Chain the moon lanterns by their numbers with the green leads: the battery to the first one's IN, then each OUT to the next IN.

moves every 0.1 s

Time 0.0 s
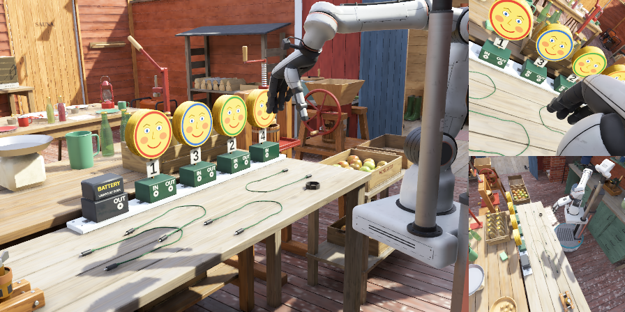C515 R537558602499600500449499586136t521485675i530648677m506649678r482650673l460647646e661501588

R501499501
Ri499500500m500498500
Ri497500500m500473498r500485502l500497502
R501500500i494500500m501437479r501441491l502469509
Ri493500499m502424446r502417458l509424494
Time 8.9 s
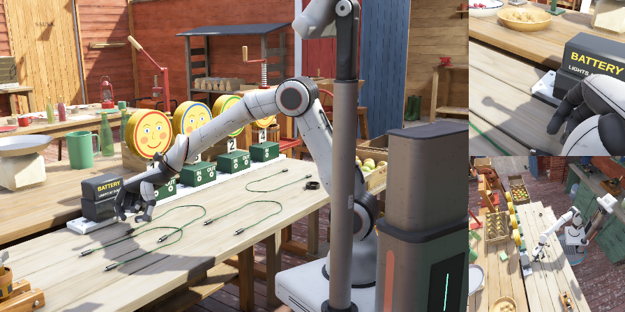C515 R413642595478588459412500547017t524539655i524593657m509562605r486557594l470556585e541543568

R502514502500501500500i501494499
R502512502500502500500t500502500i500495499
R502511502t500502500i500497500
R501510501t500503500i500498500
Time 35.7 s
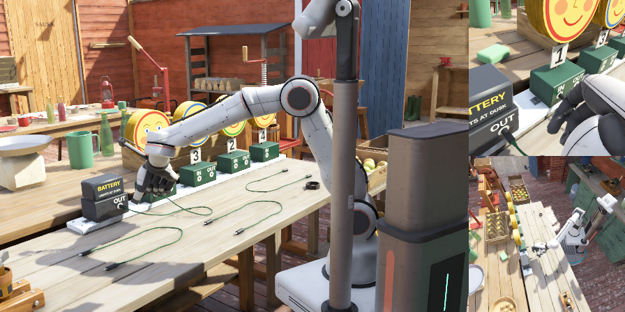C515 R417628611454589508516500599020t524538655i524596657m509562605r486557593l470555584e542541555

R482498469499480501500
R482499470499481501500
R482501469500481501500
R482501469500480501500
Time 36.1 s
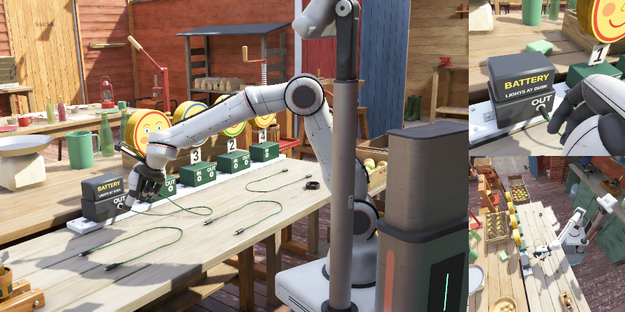C515 R409628596454589495487499599020t524538655i524596657m509562605r486557594l470555584e544540554

R482502469499480501500
R482503469499481501500
R481505468499481501500
R480508467499481501500
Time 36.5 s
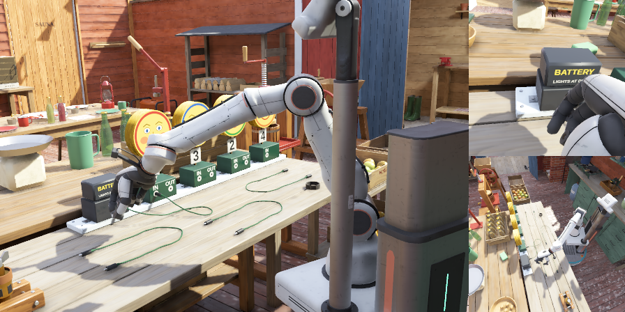C515 R401630581458589482459499591020t524538655i524596657m509562605r486557594l470555584e542540553

R480511467499481500500
R481513468499482500500
R483515471499483501500
R486519476499485501500
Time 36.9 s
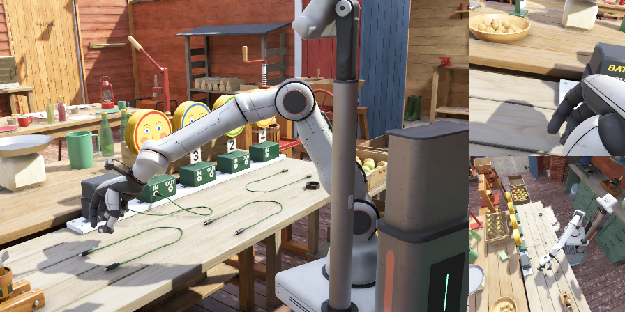C515 R394636566465589471436500577020t524538655i524596657m509562605r486557594l470555584e536543553

R489521482499488501500
R493521489499492501500
R497518495499496501500
R500511499499498501500
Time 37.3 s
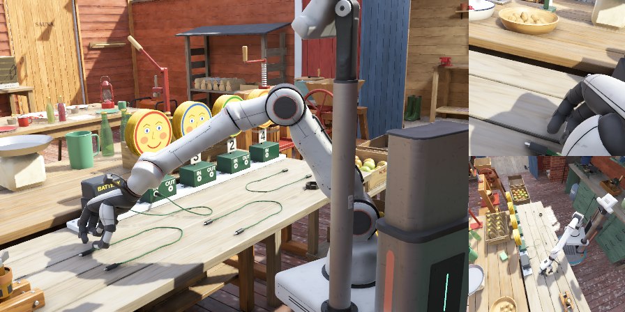C515 R390645560469589466427500568020t524538655i524596657m509562605r486557594l470555584e531546553

hold
hold
hold
hold
hold
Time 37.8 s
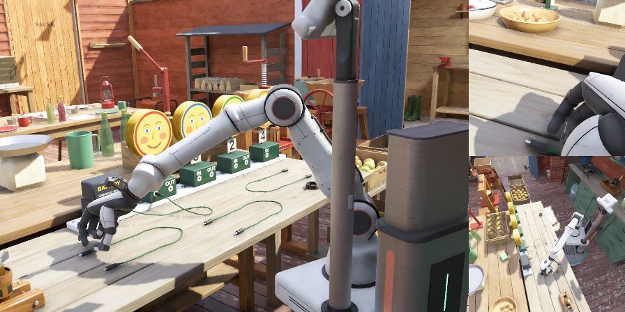C515 R390646560468588465426500568020t524538655i524596657m509562605r486557594l470555584e530547554

R497504500500501500500t500505500i500495500
R493508500500502500500
R495510499i500495500
R499507500t500502500i500495500
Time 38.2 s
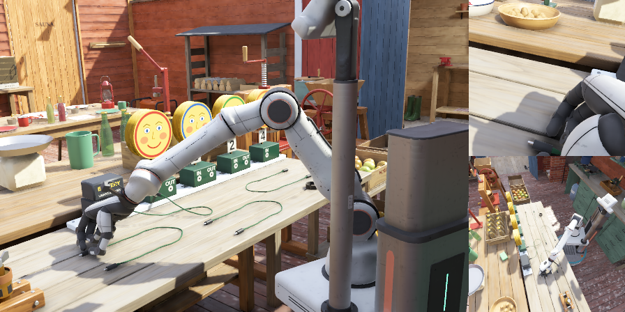C515 R388649560468588466427500569013t524542655i524591657m509562605r486557594l470555584e528548554

R501506500i500495500
R501505501t500502500i501495500
R502504500t500503500i501495500
Rt500503500i501495500
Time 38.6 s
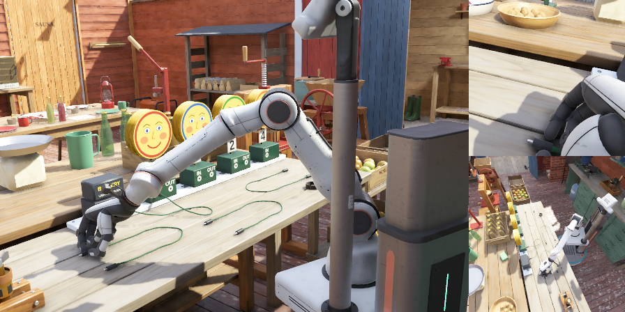C515 R388651560467588466427500569007t525545654i526584656m509562605r486557594l470555584e527549554

Rt499504500i500495500
R501503500i500495500
Rt499504500i500496500
Rt499504500i500496500
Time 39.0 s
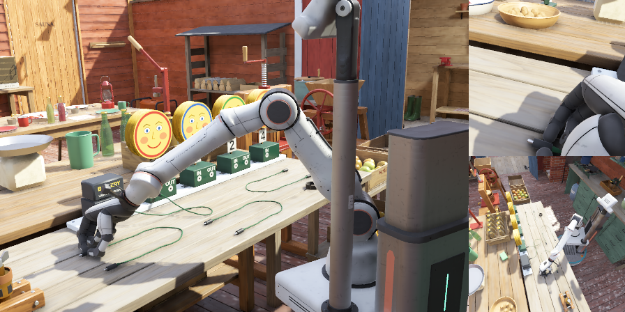C515 R388651560467588466427500569001t525548654i526579656m509562605r486557594l470555584e527549554

Rt499504501i500496501
Rt499500500i500499500
Rt500504498i501496497m500500497r500500497l500501498
Rt501507496i502493495m500499495r500500496l501500496
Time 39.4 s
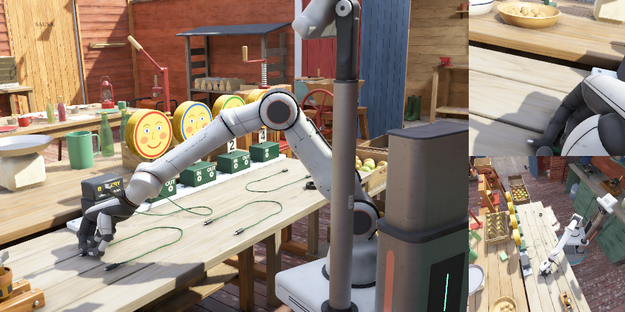C515 R388651560467588466427500569000t525549654i526578656m509562605r486557593l470555584e527549554

Rt500508497i501492496r500500496l501501496
Rt500509497m500500495r500500496l501501496
R501501500i501492497m500500495r500500496l501501496
R501495501r500501496
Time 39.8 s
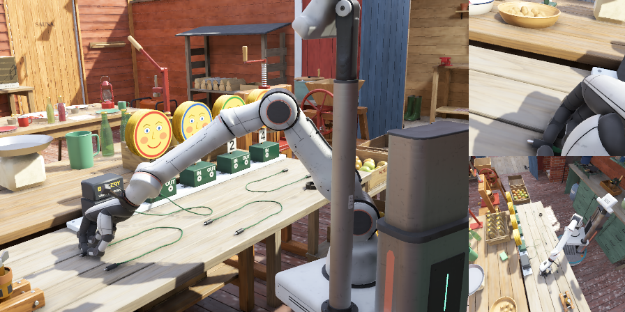C515 R388651560468588466427500569000t525550654i526577656m509561597r486557587l470557578e527549554

R502487502m500500496r500501496l500501497
R505478505500503500500t500507497i501493496m500500496r500501496l500501497
R509474509500506500500t501504499i501496498m500500496r499501496l500501497
R514473516499509500500m500501496r499501497l500501497
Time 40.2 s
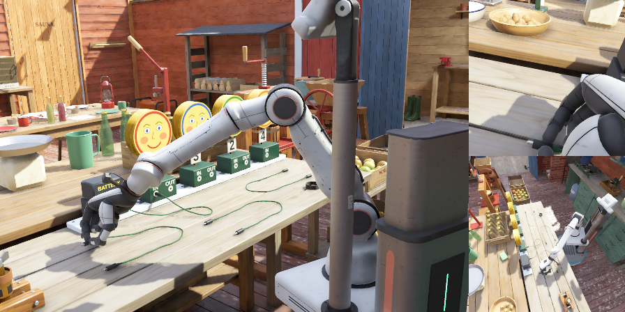C515 R390642563466588468432500573000t525550654i526577656m509561592r486558582l470558574e531546553

R519474523499512499500t501505498i501495498r499502498
R524476529499514499500t501507497i501494497m500502498r500502498l500501499
R527479533499516499500
R529483535499518498500t501508497i501492496r500502499
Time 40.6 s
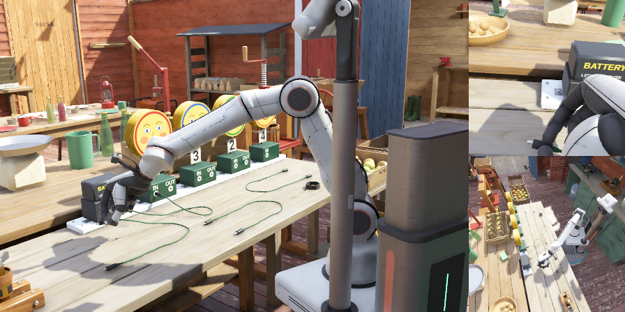C515 R400632577460588474450503586000t525550654i526577656m509564589r486560580l469559572e540541554

R529487535499518498500t501509496
R529491534499518498500
R529492534499518499500t501510496i502491495
R528495534500518499500
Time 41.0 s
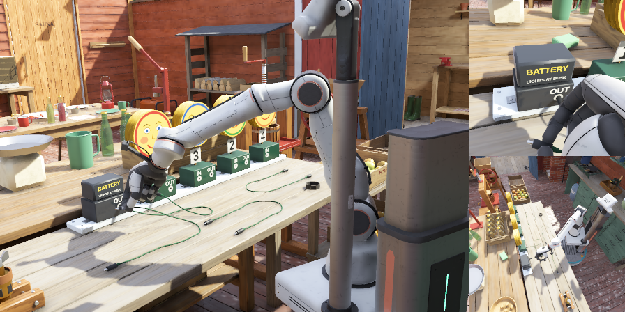C515 R411629593455588483474506596000t525551654i526577656m509564589r486561580l469559572e548538554

R527496533500518499500
R527498533499519499500
R528498533499519499500
R528500533499519499500
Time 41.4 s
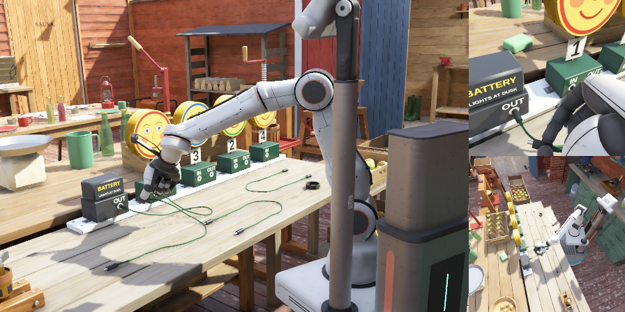C515 R422628608452588494501508600000t525551654i527577656m509564589r486561580l469559572e551537555

R527501533499519499500
R527502532499518499500
R527503533499518499500
R528505534499518500500
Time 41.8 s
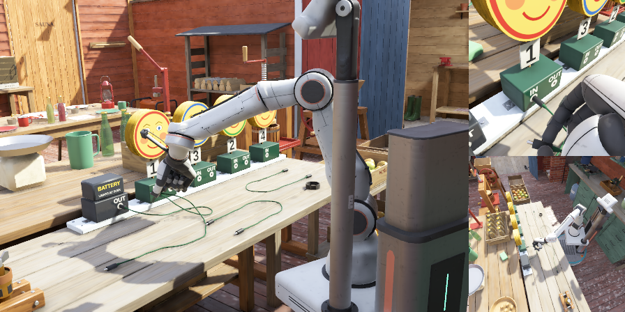C515 R433629623452588505528510596000t525551654i527577656m509564589r486561580l469559572e551537557

R528507534499518500500
R528509535499519500500
R527510536499518500500
R524511536499517500500
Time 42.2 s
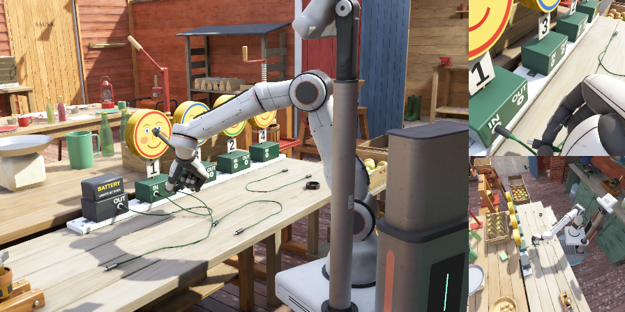C515 R444633640454587515552513585000t525551654i527577656m509564589r486561580l469559572e549538561

R520512535499516500500
R512511531500513500500t501509496i501492496
R505512527500510500500t502510496i502491496
R498509522500507500500
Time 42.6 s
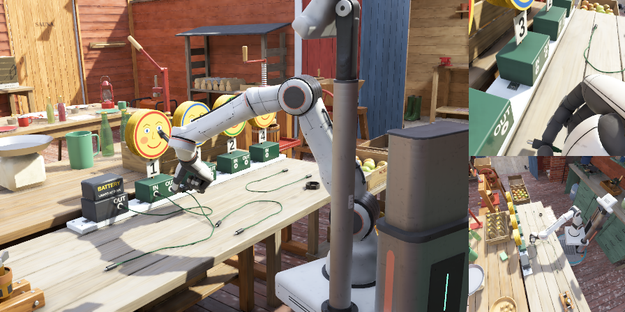C515 R447638653457587522566514574000t525551654i527577657m509564589r486561580l469559572e543542567

R495507515500504500500t501508497i501492496
R496503508t501507497i500493496
Rt501508496i500492496
Rt501506498i501495498m500500499
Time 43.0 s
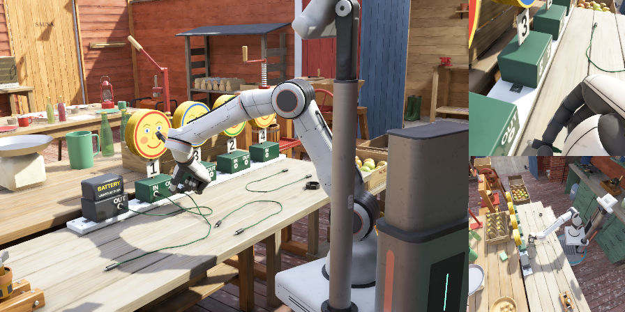C515 R445640656457588523567514572000t525551655i526577657m509564589r486561580l469559572e539545569

Rt501505498i501496498
R501499500
R498498504
R494498508m500500501
